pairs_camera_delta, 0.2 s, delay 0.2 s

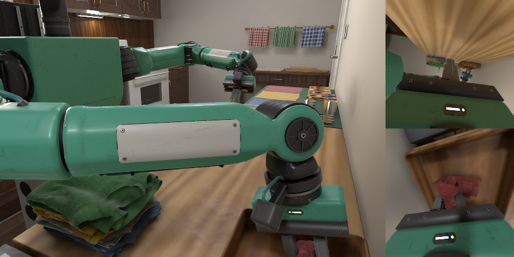R 165 199 373, 24 95 20, -87 12 48, 25. L 143 -86 945, -33 83 -46, 91 13 -40, 0. Base. Camera 352, -1 -95 -32

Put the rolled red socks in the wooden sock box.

R: position x=+5 y=+1 z=-3 rotation rx=-4.8 ry=+3.1 rz=-9.1 grip=-1 | L: position x=+0 y=+0 z=+0 grip=+1 | base forward=+0 left=+0 turn_left=+0.0
